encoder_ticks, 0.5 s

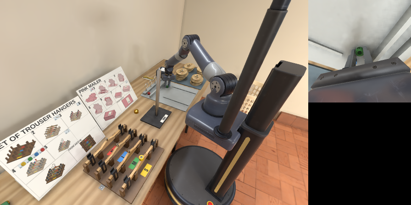R joints 20 74 57 0 49 10, 604 -199 23, 1 0 -100, 50 87 0, 23. Torso joints 544. Base. Camera -172 795 776, 55 -58 -60, -71 -70 4
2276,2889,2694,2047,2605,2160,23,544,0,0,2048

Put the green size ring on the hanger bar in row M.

2270,2841,2716,2047,2630,2161,0,544,0,0,2048
